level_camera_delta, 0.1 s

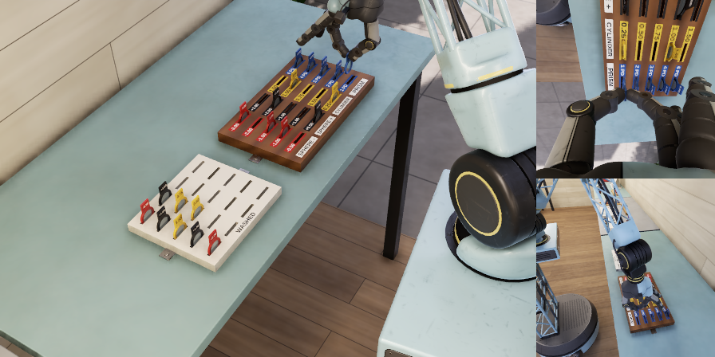R 149 878 1345, -8 100 5, -84 -10 53, 0, tips 0 -12 175, 30 109 170, 0 9 177, -30 96 176. Camera 996, -3 69 73, 100 4 0

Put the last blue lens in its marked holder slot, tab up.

R507518512501500500500t500509496i500500500m500486494r500500500
